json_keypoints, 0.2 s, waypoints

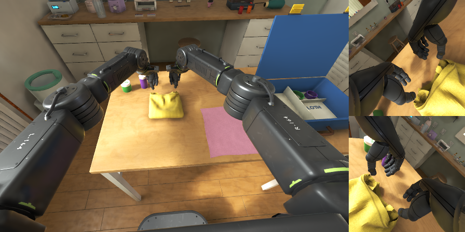R 707 -48 64, -17 6 -98, 94 30 -14, 25, tips 12 21 104, 18 58 105, 3 58 105, -11 59 102, -23 60 91. L 706 51 63, -17 -6 -98, -94 30 14, 24, tips 13 -21 104, 18 -58 105, 3 -58 105, -11 -59 102, -24 -60 92. Base. Camera 131 -6 541, 62 -5 -79, -8 -100 0
{"right": {"points": [726.7, -54.5, 182.3, 685.8, -54.5, 67.3, 727.9, -41.1, 61.0], "thumb": [12.3, 20.6, 104.4], "index": [17.5, 57.7, 105.4], "middle": [3.4, 57.9, 105.1], "ring": [-10.6, 58.7, 102.5], "little": [-23.2, 60.1, 91.4]}, "left": {"points": [726.2, 57.5, 181.3, 685.1, 57.4, 66.4, 726.8, 44.1, 60.0], "thumb": [12.6, -21.0, 104.4], "index": [17.9, -57.8, 105.2], "middle": [3.3, -57.8, 105.3], "ring": [-10.9, -58.8, 102.3], "little": [-23.6, -60.4, 92.2]}, "base": [0.0, 0.0, 0.000]}

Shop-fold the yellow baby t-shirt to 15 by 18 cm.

{"right": {"points": [725.8, -54.8, 192.1, 682.6, -55.2, 77.6, 728.1, -41.4, 70.5], "thumb": [12.3, 18.6, 104.4], "index": [17.5, 58.9, 105.4], "middle": [3.4, 60.0, 105.1], "ring": [-10.6, 60.7, 102.4], "little": [-23.2, 61.6, 91.4]}, "left": {"points": [724.7, 57.9, 191.2, 681.5, 58.7, 76.7, 727.6, 44.9, 69.5], "thumb": [12.6, -18.8, 104.4], "index": [17.9, -59.9, 105.2], "middle": [3.3, -60.0, 105.2], "ring": [-10.9, -60.8, 102.3], "little": [-22.6, -62.2, 91.2]}, "base": [0.0, 0.2, 0.000]}
